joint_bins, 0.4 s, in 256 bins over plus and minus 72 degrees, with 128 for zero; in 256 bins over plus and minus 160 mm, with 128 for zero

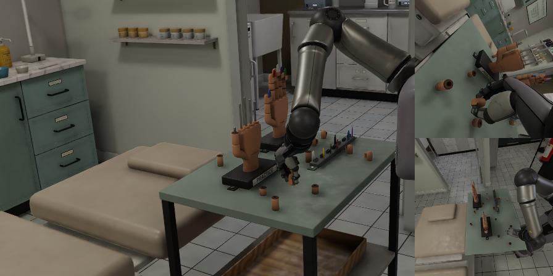R joints 127 14 52 125 -88 -85 136, 374 -63 924, -16 -18 -97, 75 -66 0, 15, tips 13 24 104, 20 50 106, 5 52 106, -9 34 52. Torso joints 755. Base. Camera 93 1188 1468, 35 -88 -31, -94 -34 -8

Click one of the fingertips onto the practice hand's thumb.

140 142 130 113 131 122 92 1 128 128 128 128 128 128 128 127 127 128 128 127 127 128 128 128
